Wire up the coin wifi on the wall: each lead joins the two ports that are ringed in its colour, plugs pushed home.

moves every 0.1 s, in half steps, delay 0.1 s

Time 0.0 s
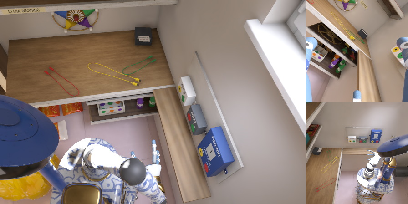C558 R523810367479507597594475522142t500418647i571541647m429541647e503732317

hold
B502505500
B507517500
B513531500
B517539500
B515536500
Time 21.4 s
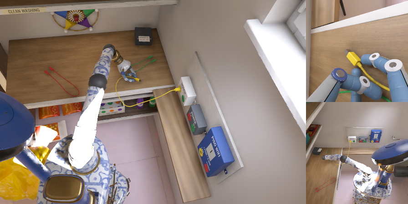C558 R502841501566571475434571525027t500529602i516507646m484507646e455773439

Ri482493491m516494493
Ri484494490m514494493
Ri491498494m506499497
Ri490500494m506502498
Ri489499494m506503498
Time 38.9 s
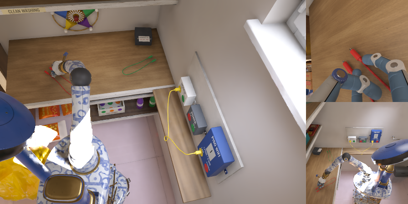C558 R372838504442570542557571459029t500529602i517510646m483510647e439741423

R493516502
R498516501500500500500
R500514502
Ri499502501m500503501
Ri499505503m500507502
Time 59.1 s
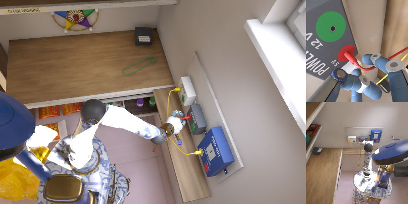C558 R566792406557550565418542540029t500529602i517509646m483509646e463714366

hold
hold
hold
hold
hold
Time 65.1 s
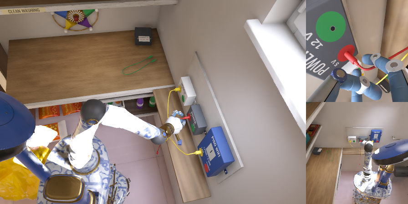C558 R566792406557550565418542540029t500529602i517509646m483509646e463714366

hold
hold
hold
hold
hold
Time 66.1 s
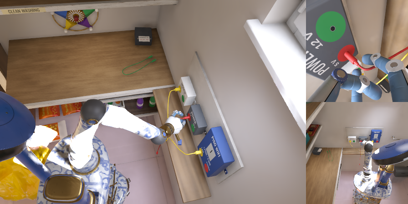C558 R566792406557550565418542540029t500529602i517509646m483509646e463714366

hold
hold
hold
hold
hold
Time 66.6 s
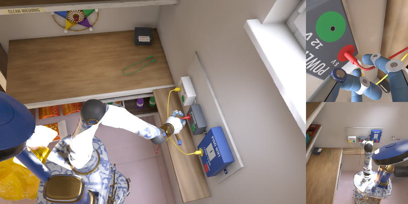C558 R566792406557550565418542540029t500529602i517509646m483509646e463714366

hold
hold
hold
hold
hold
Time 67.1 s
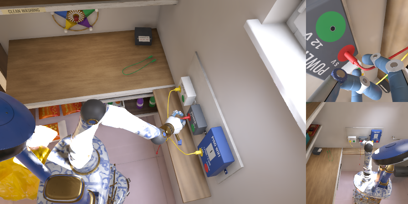C558 R566792406557550565418542540029t500529602i517509646m483509646e463714366

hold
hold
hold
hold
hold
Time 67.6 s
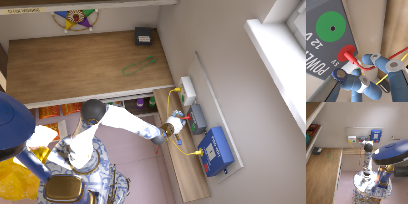C558 R566792406557550565418542540029t500529602i517509646m483509646e463714366

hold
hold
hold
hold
R484488482
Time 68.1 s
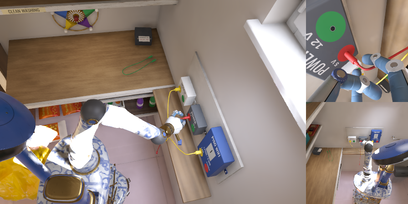C558 R566792406557550565418542540029t500529602i517509646m483509646e463714366

R468474470499500498500
R461466492488494491500
R464470539475486484500
R479484587468482478500
R494496616467480475500
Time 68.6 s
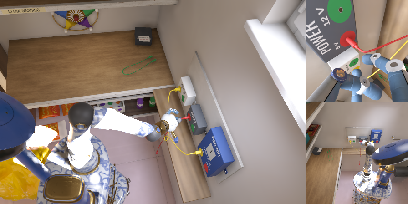C558 R559786407558553562420552530029t500529602i517509646m483509646e453712361

R501506632469482476500
R496510633471484476500
R491514630474484479500
R487516629478484482500
R485518628481486483500
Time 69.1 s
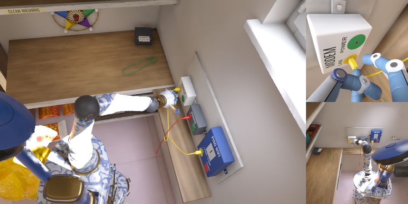C558 R558789441559557557431572501029t500529602i517509646m483509646e457713370

R479518627483488486500
R475524628484490488500
R477528634486490488500i497499500
R466528630486488488500i496501500e497534590
R459530624488490489500
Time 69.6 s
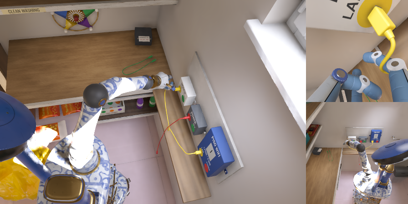C558 R552795473560558555440578482031t500529602i520509647m483509646e462718387

R458536620487492493500
R453540618489494495500
R446546621491494496500
R428554633491494496500
R437562614488498497500
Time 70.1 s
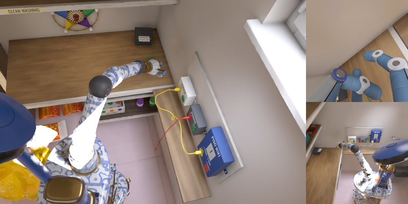C558 R539806502559561553447579469031t500529602i521510647m483509646e464728405

R440560592490498500500
R435568587491498502500
R434572583491500502500
R449570572491500502500
R471564561494500501500
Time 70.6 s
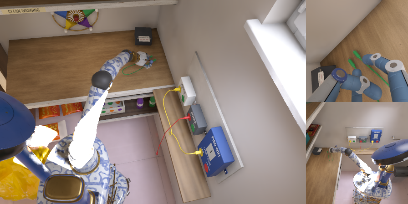C558 R522824526558566547447575460029t500529602i517510647m483509646e463746424

R495552546
R515538530500498500500
R517520514
hold
hold
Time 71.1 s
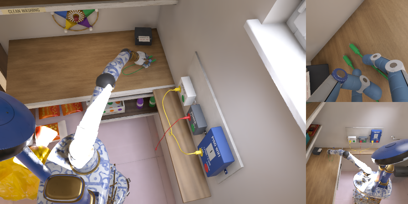C558 R523834535558568546447574458029t500529602i517510647m483509646e465762433

hold
hold
hold
hold
hold
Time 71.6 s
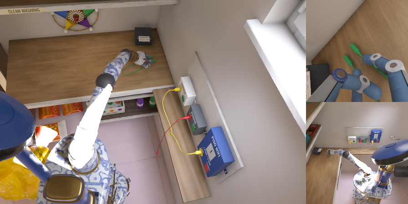C558 R523834535558567546447574458029t500529602i517510647m483509646e465762433

hold
hold
hold
hold
hold
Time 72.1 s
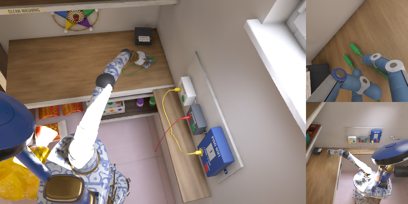C558 R523834535558567546447574458029t500529602i517510647m483509646e465762433

hold
hold
hold
R512506509
R524514518500500502500
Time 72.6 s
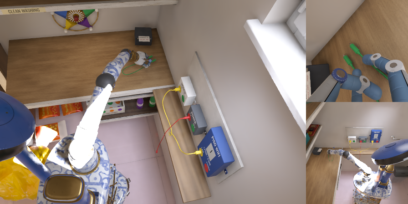C558 R523834535558567546447574458029t500529602i517510647m483509646e465762433

R531522524
R528524521
R519522515500498500500
R510520509
R505516503500500500500
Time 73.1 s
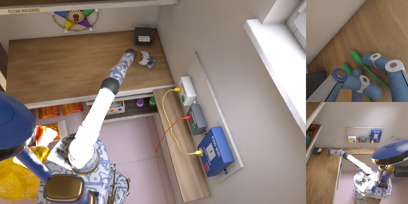C558 R529840540557568546446573458029t500529602i517510647m483509646e470774436

R503516503
hold
Rm500502501
Rm499505502
Rm499507503
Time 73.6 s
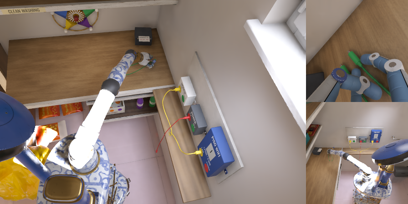C558 R529842540557568545446573458027t500529602i516507646m484507646e471778436

Rm498509504
Rm497511504
Ri488496498m511498499
Ri484493492m517493491
Ri487493493
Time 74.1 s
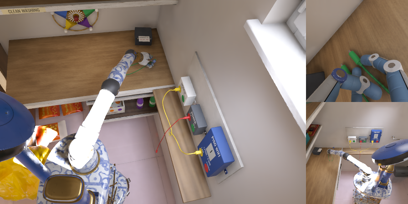C558 R529842540557568546446573458021t500529602i512506646m489506646e471777436

Ri494498496m508499495
Ri494501498m508501496
Rm509501496
Ri493500497m510500495
hold
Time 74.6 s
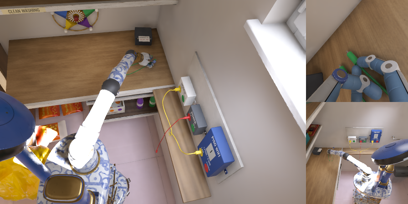C558 R530843540557568545446573458016t500529603i510503644m492504644e471778436

hold
hold
R493476488499498498500
R483448475496496493500
R475414461493494488500
R468398453491494485500
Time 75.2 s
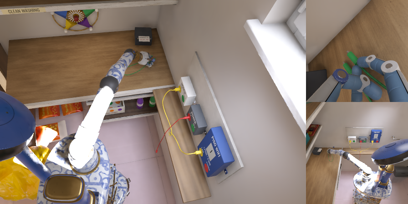C558 R527835537559567545450574455016t500529602i510504644m493504643e469770435

R465386448491494485500
R463382448489494485500
R465382448489494485500
R463382448489492485500
R464382446489492485500
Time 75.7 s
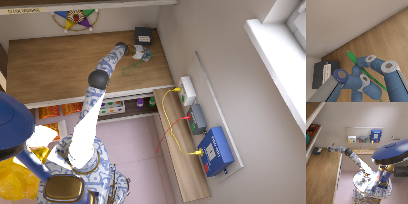C558 R519806524565562545464576447016t500529602i510504644m493504643e460743422

R464382446489494485500
R463380448489494485500
R463382448489492485500
R463382448489492485500
R464380446489494485500
